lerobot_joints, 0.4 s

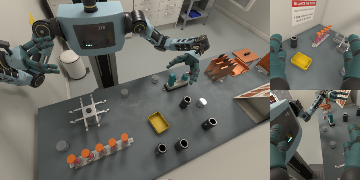R joints 24 33 20 125 -47 99 -101, 306 -173 1187, -18 97 -16, 95 13 -29, 112, tips 19 -66 131, 19 66 131, -19 66 131, -19 -66 131. L joints -14 42 48 113 -62 78 -128, 422 369 1091, 63 -76 -17, -73 -65 22, 112, tips 19 66 131, 19 -66 131, -19 -66 131, -19 66 131. Torso joints 670. Base. Camera 770 40 1541, -54 16 -82, 23 97 4
{"right_j1.pos": 23.7, "right_j2.pos": 32.5, "right_j3.pos": 19.7, "right_j4.pos": 124.6, "right_j5.pos": -47.4, "right_j6.pos": 98.9, "right_j7.pos": -101.1, "right_grip.pos": 100, "right_thumb_x.pos": 18.6, "right_thumb_y.pos": -65.8, "right_thumb_z.pos": 131.2, "right_index_x.pos": 18.6, "right_index_y.pos": 65.7, "right_index_z.pos": 131.2, "right_middle_x.pos": -18.6, "right_middle_y.pos": 65.7, "right_middle_z.pos": 131.2, "right_ring_x.pos": -18.6, "right_ring_y.pos": -65.7, "right_ring_z.pos": 131.2, "left_j1.pos": -14.4, "left_j2.pos": 42.3, "left_j3.pos": 48.3, "left_j4.pos": 112.6, "left_j5.pos": -61.9, "left_j6.pos": 78.4, "left_j7.pos": -128.3, "left_grip.pos": 100, "left_thumb_x.pos": 18.6, "left_thumb_y.pos": 66.1, "left_thumb_z.pos": 131.0, "left_index_x.pos": 18.6, "left_index_y.pos": -66.2, "left_index_z.pos": 131.0, "left_middle_x.pos": -18.6, "left_middle_y.pos": -66.2, "left_middle_z.pos": 131.0, "left_ring_x.pos": -18.6, "left_ring_y.pos": 66.2, "left_ring_z.pos": 131.0, "t1.pos": 670.0, "forward.pos": 0.0, "left.pos": 0.0, "turn_left.pos": 0.0}

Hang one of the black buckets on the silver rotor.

{"right_j1.pos": 21.1, "right_j2.pos": 32.2, "right_j3.pos": 22.6, "right_j4.pos": 128.3, "right_j5.pos": -45.9, "right_j6.pos": 98.5, "right_j7.pos": -99.3, "right_grip.pos": 82, "right_thumb_x.pos": 18.6, "right_thumb_y.pos": -53.8, "right_thumb_z.pos": 131.2, "right_index_x.pos": 18.6, "right_index_y.pos": 53.7, "right_index_z.pos": 131.2, "right_middle_x.pos": -18.6, "right_middle_y.pos": 53.7, "right_middle_z.pos": 131.2, "right_ring_x.pos": -18.6, "right_ring_y.pos": -53.7, "right_ring_z.pos": 131.2, "left_j1.pos": -13.6, "left_j2.pos": 43.8, "left_j3.pos": 46.3, "left_j4.pos": 110.1, "left_j5.pos": -63.8, "left_j6.pos": 76.9, "left_j7.pos": -128.8, "left_grip.pos": 82, "left_thumb_x.pos": 18.6, "left_thumb_y.pos": 54.1, "left_thumb_z.pos": 131.0, "left_index_x.pos": 18.6, "left_index_y.pos": -54.2, "left_index_z.pos": 131.0, "left_middle_x.pos": -18.6, "left_middle_y.pos": -54.2, "left_middle_z.pos": 131.0, "left_ring_x.pos": -18.6, "left_ring_y.pos": 54.2, "left_ring_z.pos": 131.0, "t1.pos": 670.0, "forward.pos": 0.0, "left.pos": 0.0, "turn_left.pos": 0.0}
